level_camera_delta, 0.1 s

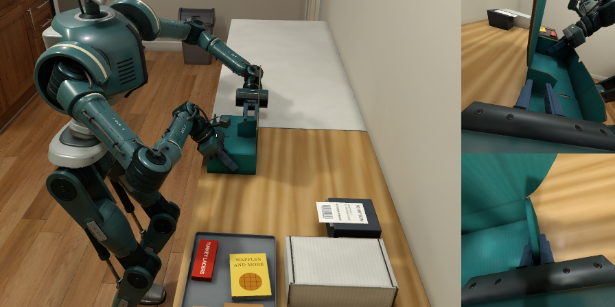R 11 780 1151, 64 77 -5, -8 0 -100, 9. L 70 757 1393, -7 35 -93, -100 -2 7, 24. Base. Camera 1673, 0 54 84, 100 0 0

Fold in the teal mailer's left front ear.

R500500500500500500492 L465487510500500499489 B500500500
